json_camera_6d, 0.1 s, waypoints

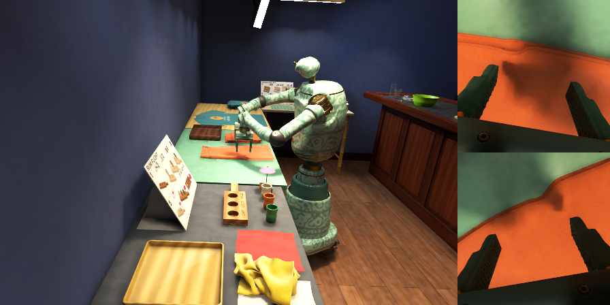R 91 -91 2157, -5 94 33, 100 5 0, 76. L 96 -16 1952, -3 94 33, -100 -3 -1, 74. Base. Camera 691, 4 -94 -33
{"right": {"position": [0.091, -0.091, 2.157], "rotation": [0.021, -0.328, 0.944, 0.999, 0.054, -0.003], "gripper": 0.076}, "left": {"position": [0.096, -0.016, 1.952], "rotation": [0.002, 0.334, -0.943, -1.000, -0.029, -0.012], "gripper": 0.074}, "base": [0.000, 0.000, 0.000]}

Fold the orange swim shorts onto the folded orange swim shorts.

{"right": {"position": [0.091, -0.053, 2.167], "rotation": [0.029, -0.329, 0.944, 0.998, 0.055, -0.012], "gripper": 0.076}, "left": {"position": [0.095, 0.021, 1.969], "rotation": [0.016, 0.332, -0.943, -0.999, -0.034, -0.028], "gripper": 0.074}, "base": [0.000, 0.000, 0.000]}
